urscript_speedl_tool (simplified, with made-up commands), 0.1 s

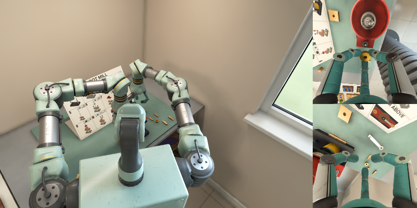R -58 823 932, 0 100 0, 69 0 72, 34, tips 0 -25 133, 21 12 133, -22 13 133. L -125 778 729, 0 100 0, 99 0 -12, 21, tips 0 18 146, 15 -9 146, -17 -10 146. Base. Camera 986, 4 67 75, 100 -6 0

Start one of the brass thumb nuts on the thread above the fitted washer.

right: speedl(in_tool([0.000, 0.000, 0.000, 0.00, 0.00, 0.00]), a=5)
right: rq_move(194)
right: set_thumb([0.000, 0.000, 0.000])
right: set_index([0.000, 0.000, 0.000])
right: set_middle([0.000, 0.000, 0.000])
left: speedl(in_tool([0.011, -0.002, 0.009, 0.02, -0.06, 0.11]), a=5)
left: rq_move(243)
left: set_thumb([0.000, 0.000, 0.000])
left: set_index([0.000, 0.000, 0.000])
left: set_middle([0.000, 0.000, 0.000])
set_base([0.000, 0.000, 0.00])
